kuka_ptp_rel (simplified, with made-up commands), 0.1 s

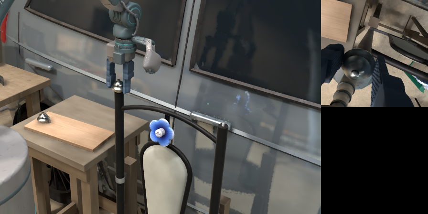R joints 33 36 101 0 43 168, 497 -298 996, -1 1 -100, -36 -93 0, 46. Torso joints 261. Base. Camera -802 -616 1623, 88 14 -46, 17 -99 3

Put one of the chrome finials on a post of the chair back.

GRIP(57.6)
